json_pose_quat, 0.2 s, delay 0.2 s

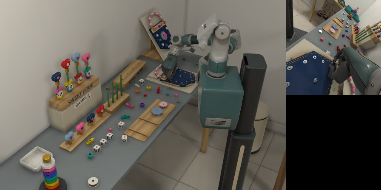R 238 -515 36, 0 1 -100, 43 90 1, 6, tips 18 32 106, 18 61 108, 7 44 67, -10 42 59, -22 41 53. Base. Camera 225 1274 1155, 8 -82 -57, -100 -10 0
{"arm": {"position": [0.238, -0.515, 0.036], "rotation": [0.002, -0.221, -0.975, -0.003], "gripper": 0.006, "thumb": [0.018, 0.032, 0.106], "index": [0.018, 0.061, 0.108], "middle": [0.007, 0.044, 0.067], "ring": [-0.010, 0.042, 0.059], "little": [-0.022, 0.041, 0.053]}, "base": [0.000, 0.000, 0.000]}

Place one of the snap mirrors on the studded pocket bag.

{"arm": {"position": [0.237, -0.515, 0.023], "rotation": [-0.002, -0.221, -0.975, -0.001], "gripper": 0.003, "thumb": [0.018, 0.034, 0.105], "index": [0.019, 0.058, 0.106], "ring": [-0.010, 0.042, 0.058], "little": [-0.021, 0.040, 0.053]}}
